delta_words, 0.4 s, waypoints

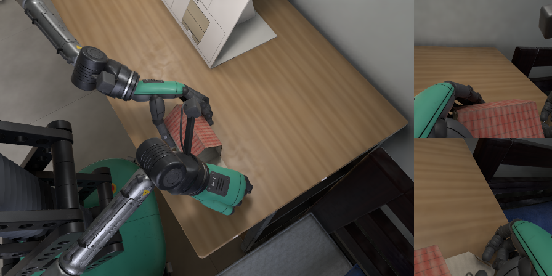R 13 652 196, -6 98 20, 96 11 -25, 5, tips 18 33 106, 18 62 108, 6 43 74, -10 40 66, -21 39 59. L -55 615 301, 42 68 -60, -86 9 -51, 71, tips 15 -4 125, 21 -91 125, 5 -90 125, -12 -85 122, -27 -90 109. Base. Camera 659, -3 91 42, 100 3 0

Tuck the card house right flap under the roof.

R left 8 down 5 away 2 tipaway 0 close 1t500500500i500498500m500500500r500500500l500500500 L down 5 tipaway 0 close 15t498487500i499509500m500502500r500501500l500499500 B500500500
